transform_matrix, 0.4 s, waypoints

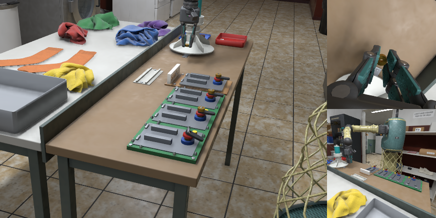R 471 -630 93, 0 0 -100, 91 -41 0, 17. Camera 1073 864 515, -29 -86 -42, -95 30 5
matrix: 0.408 0.913 0.003 0.471 0.913 -0.408 -0.001 -0.630 0.000 0.003 -1.000 0.093; gripper: 0.017

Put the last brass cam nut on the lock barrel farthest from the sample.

matrix: -0.013 1.000 -0.007 0.514 1.000 0.013 0.003 -0.513 0.003 -0.007 -1.000 0.102; gripper: 0.000
